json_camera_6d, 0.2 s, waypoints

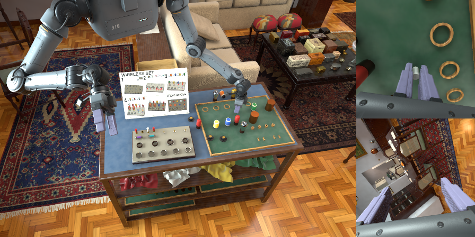R -247 41 862, 24 95 -21, 14 18 97, 94. L 385 -56 1612, 0 66 75, 34 -71 62, 16. Base. Camera 2030, 0 -66 -75
{"right": {"position": [-0.247, 0.041, 0.862], "rotation": [-0.961, 0.261, 0.088, 0.138, 0.178, 0.974], "gripper": 0.094}, "left": {"position": [0.385, -0.056, 1.612], "rotation": [-0.940, -0.258, 0.224, 0.341, -0.708, 0.618], "gripper": 0.016}, "base": [0.000, 0.000, 0.000]}

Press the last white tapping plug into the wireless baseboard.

{"right": {"position": [-0.247, 0.041, 0.862], "rotation": [-0.961, 0.261, 0.089, 0.138, 0.179, 0.974], "gripper": 0.094}, "left": {"position": [0.385, -0.056, 1.612], "rotation": [-0.940, -0.258, 0.224, 0.341, -0.708, 0.618], "gripper": 0.008}, "base": [0.000, 0.000, 0.000]}
